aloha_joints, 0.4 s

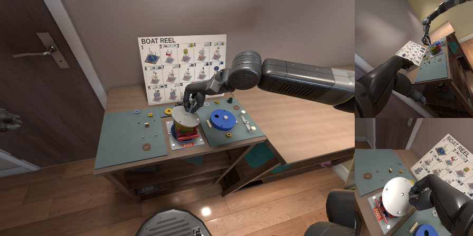R joints 117 61 -101 120 86 -51 34, 476 -155 119, -4 15 -99, 85 53 4, 2, tips 14 36 124, 23 53 125, 6 52 125, -10 43 56, -22 42 51. L joints 88 100 -71 108 154 -62 -68, 388 345 187, 21 -45 -87, -37 78 -50, 96, tips 15 12 123, 21 -106 124, 4 -106 125, -13 -107 122, -28 -104 102. Torso joints 182. Base. Head -13 40. Camera 155 -19 460, 63 -17 -76, -22 -97 4
[1.540, 1.742, -1.242, 1.893, 2.684, -1.082, -1.193, 1.00, 0.015, 0.012, 0.123, 0.021, -0.106, 0.124, 0.004, -0.106, 0.125, -0.013, -0.107, 0.122, -0.028, -0.104, 0.102, 2.041, 1.058, -1.757, 2.091, 1.508, -0.898, 0.594, 0.02, 0.014, 0.036, 0.124, 0.023, 0.053, 0.125, 0.006, 0.052, 0.125, -0.010, 0.043, 0.056, -0.022, 0.042, 0.051, 0.182, 0.000, 0.000, 0.000, -0.227, 0.697]

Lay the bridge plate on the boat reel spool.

[1.541, 1.740, -1.239, 1.892, 2.683, -1.083, -1.190, 1.00, 0.015, 0.012, 0.123, 0.021, -0.106, 0.124, 0.004, -0.106, 0.125, -0.013, -0.107, 0.122, -0.028, -0.104, 0.102, 2.013, 1.057, -1.771, 2.092, 1.489, -0.884, 0.589, 0.00, 0.017, 0.050, 0.120, 0.022, 0.047, 0.123, 0.006, 0.048, 0.123, -0.010, 0.043, 0.056, -0.021, 0.041, 0.052, 0.181, 0.000, 0.000, 0.000, -0.230, 0.697]
